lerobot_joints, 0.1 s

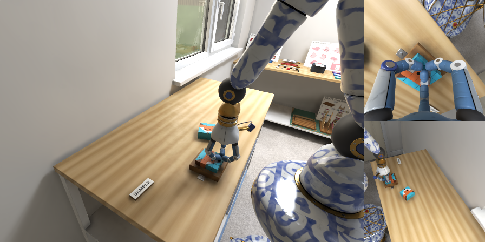R joints 9 19 6 139 -9 25 -99, 351 -25 44, -4 -3 -100, -24 97 -2, 7, tips 0 -12 132, 10 5 133, -10 6 133. Torso joints 511. Base. Camera 247 479 489, 40 -75 -52, -87 -50 5
{"j1.pos": 8.7, "j2.pos": 18.6, "j3.pos": 5.8, "j4.pos": 138.6, "j5.pos": -8.6, "j6.pos": 25.2, "j7.pos": -99.5, "grip.pos": 5, "thumb_x.pos": 0.0, "thumb_y.pos": -11.8, "thumb_z.pos": 132.4, "index_x.pos": 9.9, "index_y.pos": 4.9, "index_z.pos": 132.7, "middle_x.pos": -10.3, "middle_y.pos": 5.7, "middle_z.pos": 132.9, "t1.pos": 510.9, "forward.pos": 0.0, "left.pos": 0.0, "turn_left.pos": 0.0}

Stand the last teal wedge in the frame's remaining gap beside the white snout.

{"j1.pos": 7.9, "j2.pos": 18.8, "j3.pos": 5.2, "j4.pos": 139.0, "j5.pos": -9.4, "j6.pos": 24.5, "j7.pos": -98.4, "grip.pos": 3, "thumb_x.pos": 0.0, "thumb_y.pos": -11.1, "thumb_z.pos": 131.9, "index_x.pos": 8.0, "index_y.pos": 4.6, "index_z.pos": 131.7, "middle_x.pos": -9.2, "middle_y.pos": 5.6, "middle_z.pos": 131.6, "t1.pos": 510.9, "forward.pos": 0.0, "left.pos": 0.0, "turn_left.pos": 0.0}
